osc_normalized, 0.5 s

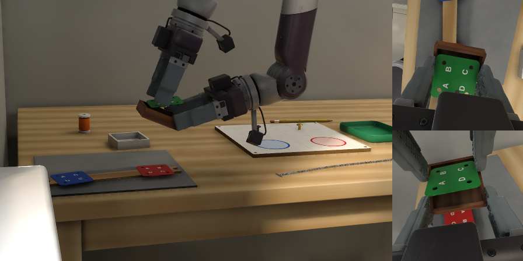R 547 8 103, 66 69 -30, 72 -70 -1, 71. L 569 32 145, 25 27 -93, 72 -69 0, 59. Camera -19 883 335, 50 -83 -24, -85 -52 3

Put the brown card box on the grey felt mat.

[0.000, 0.000, 0.000, 0.000, 0.000, 0.000, -0.30, 0.034, 0.036, -0.051, -0.008, -0.003, 0.017, -0.13]
